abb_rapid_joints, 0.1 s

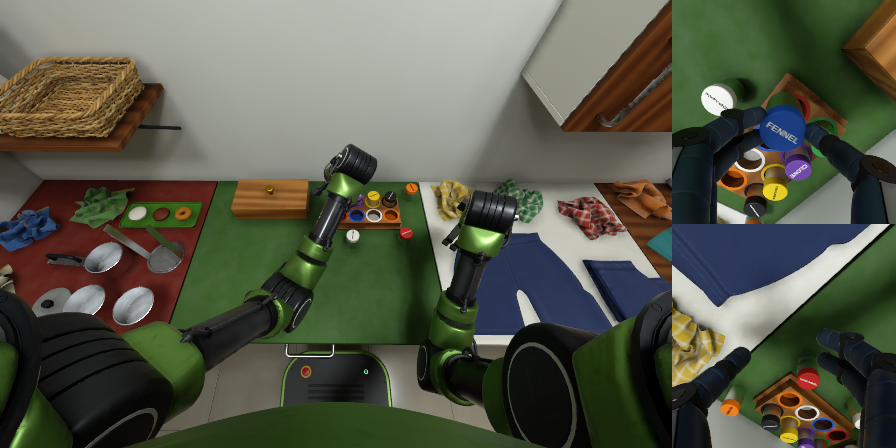R joints 13 2 136 -16 -95 -160, 461 -339 952, 10 0 -99, -76 64 -8, 59, tips 0 -39 146, 12 37 147, -12 37 147. L joints -31 27 96 -36 -101 -130, 581 -5 930, 0 1 -100, 84 54 0, 33, tips 0 26 145, 12 -24 146, -12 -25 146. Torso joints 573. Base. Head 0 57. Camera 103 -1 1565, 54 0 -84, 0 -100 0
T_ROB_R: MoveAbsJ [13.5,2.1,135.6,-15.6,-95.0,-159.7], vmax, fine, tool0;
T_ROB_R: g_MoveTo 59.0;
T_ROB_R: Set_thumb [0.0,-39.0,146.0];
T_ROB_R: Set_index [11.5,37.2,146.7];
T_ROB_R: Set_middle [-11.5,37.0,146.8];
T_ROB_L: MoveAbsJ [-31.1,27.4,95.8,-36.3,-100.6,-130.3], vmax, fine, tool0;
T_ROB_L: g_MoveTo 32.9;
T_ROB_L: Set_thumb [0.0,25.9,144.7];
T_ROB_L: Set_index [11.5,-23.7,146.0];
T_ROB_L: Set_middle [-11.5,-24.6,146.4];
Set_torso [573.0];
Set_base [0.0,0.0,0.0];
Set_head [0.1,57.4];

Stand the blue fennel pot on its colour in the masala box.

T_ROB_R: MoveAbsJ [13.5,2.1,135.6,-15.5,-95.0,-159.7], vmax, fine, tool0;
T_ROB_R: g_MoveTo 59.7;
T_ROB_R: Set_thumb [0.0,-38.8,146.0];
T_ROB_R: Set_index [11.5,36.8,146.4];
T_ROB_R: Set_middle [-11.5,37.1,146.8];
T_ROB_L: MoveAbsJ [-34.7,33.2,85.4,-37.5,-98.9,-124.0], vmax, fine, tool0;
T_ROB_L: g_MoveTo 18.0;
T_ROB_L: Set_thumb [0.0,14.8,141.4];
T_ROB_L: Set_index [11.5,-13.8,143.1];
T_ROB_L: Set_middle [-11.5,-13.7,143.5];
